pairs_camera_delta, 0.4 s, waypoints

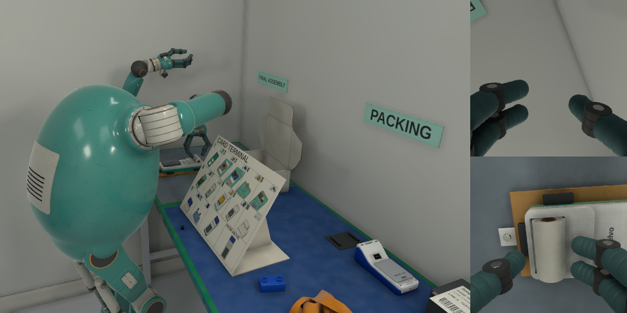R -174 -14 1675, -3 94 35, -92 11 -38, 37, tips 0 -28 146, 12 27 147, -12 26 147. L -222 -465 1683, 81 -38 45, -58 -68 45, 33, tips 0 26 146, 12 -24 147, -12 -25 147. Base. Camera 659, 4 -93 -35

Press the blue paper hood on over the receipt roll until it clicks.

R: position x=+0 y=-8 z=-3 rotation rx=+0.0 ry=+0.1 rz=+0.3 grip=+4 thumb thumb_x=+0 thumb_y=-4 thumb_z=+0 index index_x=+0 index_y=+4 index_z=+0 middle middle_x=+0 middle_y=+4 middle_z=+0 | L: position x=-1 y=+0 z=+1 grip=-1 thumb thumb_x=+0 thumb_y=+0 thumb_z=+0 index index_x=+0 index_y=+0 index_z=+0 middle middle_x=+0 middle_y=+0 middle_z=+0 | base forward=+0 left=+0 turn_left=+0.0
